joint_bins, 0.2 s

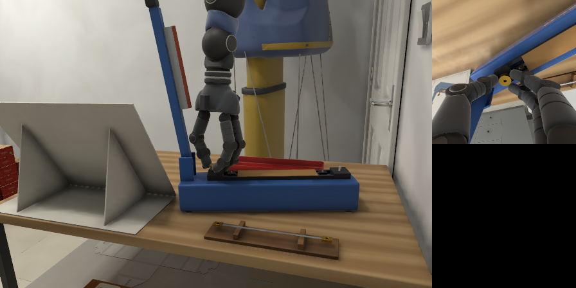R joints 25 107 -79 91 -36 7 87, 253 -1004 110, -1 -13 -99, 100 -7 0, 21, tips 0 -23 176, 15 21 178, -15 20 177. Torso joints 910. Base. Camera 693 -1597 356, -57 78 -27, 81 58 -4

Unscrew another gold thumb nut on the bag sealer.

128 128 128 128 128 128 128 42 128 128 128 128 129 128 128 129 128 128 128 128 128
